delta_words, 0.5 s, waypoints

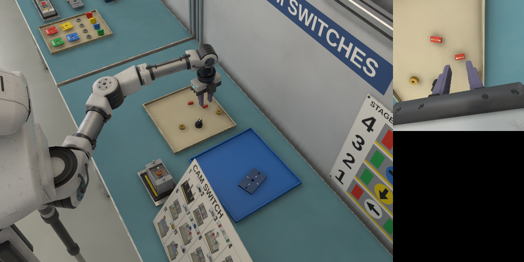R 31 1100 1057, -1 100 -1, 83 1 56, 30. Base. Camera 1153, 0 77 63, 100 0 0

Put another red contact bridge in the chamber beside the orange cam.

R right 3 down 7 away 4 cw 1
